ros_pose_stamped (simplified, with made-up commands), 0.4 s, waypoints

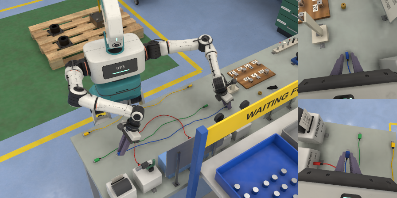R 528 -140 66, 7 -42 -91, -99 -16 0, 17. L 418 579 17, -5 42 -90, 99 12 0, 30. Base. Camera 1463 -343 1412, -65 25 -71, 37 93 -1
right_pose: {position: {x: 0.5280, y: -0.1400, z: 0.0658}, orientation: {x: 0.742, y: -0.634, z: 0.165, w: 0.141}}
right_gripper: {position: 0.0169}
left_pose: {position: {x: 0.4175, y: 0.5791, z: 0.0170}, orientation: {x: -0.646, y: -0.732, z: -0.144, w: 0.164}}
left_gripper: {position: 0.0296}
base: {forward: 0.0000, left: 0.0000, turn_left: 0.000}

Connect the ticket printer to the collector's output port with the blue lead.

right_pose: {position: {x: 0.5281, y: -0.1401, z: 0.0659}, orientation: {x: 0.742, y: -0.634, z: 0.165, w: 0.141}}
right_gripper: {position: 0.0000}
left_pose: {position: {x: 0.4175, y: 0.5792, z: 0.0169}, orientation: {x: -0.645, y: -0.733, z: -0.145, w: 0.161}}
left_gripper: {position: 0.0000}
base: {forward: 0.0002, left: 0.0000, turn_left: 0.000}
